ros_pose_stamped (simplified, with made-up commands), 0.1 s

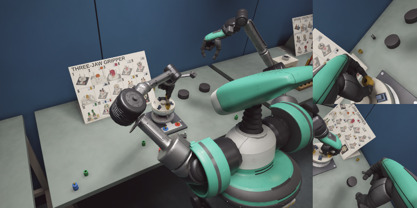R 519 -159 335, 0 0 -100, 84 54 0, 21, tips 16 22 125, 15 71 126, 6 44 74, -10 40 66, -22 39 60. L 556 40 142, 2 1 -100, -94 33 -1, 9, tips 15 -31 124, 15 -65 125, 7 -45 63, -10 -42 56, -22 -42 51. Base. Camera -257 560 840, 69 -38 -62, -47 -88 2
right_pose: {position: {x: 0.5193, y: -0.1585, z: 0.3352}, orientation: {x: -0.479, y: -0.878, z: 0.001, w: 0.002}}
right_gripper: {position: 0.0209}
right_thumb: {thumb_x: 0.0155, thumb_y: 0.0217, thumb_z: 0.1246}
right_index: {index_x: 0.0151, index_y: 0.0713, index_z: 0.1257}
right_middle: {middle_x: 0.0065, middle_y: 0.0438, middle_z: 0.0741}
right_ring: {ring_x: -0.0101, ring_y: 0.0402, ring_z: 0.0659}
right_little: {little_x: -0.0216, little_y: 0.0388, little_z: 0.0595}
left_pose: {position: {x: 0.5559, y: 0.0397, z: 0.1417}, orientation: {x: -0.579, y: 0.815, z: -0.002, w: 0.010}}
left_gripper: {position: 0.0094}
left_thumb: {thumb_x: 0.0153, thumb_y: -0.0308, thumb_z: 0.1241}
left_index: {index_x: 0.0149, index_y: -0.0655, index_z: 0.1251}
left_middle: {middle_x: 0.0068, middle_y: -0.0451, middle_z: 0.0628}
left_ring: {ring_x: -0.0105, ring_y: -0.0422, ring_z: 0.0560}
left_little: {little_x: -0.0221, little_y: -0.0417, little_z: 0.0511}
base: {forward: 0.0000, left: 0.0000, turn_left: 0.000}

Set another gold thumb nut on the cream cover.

right_pose: {position: {x: 0.5197, y: -0.1588, z: 0.3349}, orientation: {x: -0.479, y: -0.878, z: 0.001, w: 0.002}}
right_gripper: {position: 0.0204}
right_thumb: {thumb_x: 0.0159, thumb_y: 0.0213, thumb_z: 0.1246}
right_index: {index_x: 0.0155, index_y: 0.0718, index_z: 0.1257}
right_middle: {middle_x: 0.0064, middle_y: 0.0439, middle_z: 0.0742}
right_ring: {ring_x: -0.0101, ring_y: 0.0403, ring_z: 0.0655}
right_little: {little_x: -0.0213, little_y: 0.0388, little_z: 0.0596}
left_pose: {position: {x: 0.5571, y: 0.0400, z: 0.1402}, orientation: {x: -0.452, y: 0.892, z: -0.003, w: 0.009}}
left_gripper: {position: 0.0000}
left_thumb: {thumb_x: 0.0161, thumb_y: -0.0455, thumb_z: 0.1196}
left_index: {index_x: 0.0170, index_y: -0.0499, index_z: 0.1204}
left_middle: {middle_x: 0.0068, middle_y: -0.0451, middle_z: 0.0627}
left_ring: {ring_x: -0.0106, ring_y: -0.0424, ring_z: 0.0556}
left_little: {little_x: -0.0216, little_y: -0.0418, little_z: 0.0513}
base: {forward: 0.0001, left: -0.0001, turn_left: 0.000}
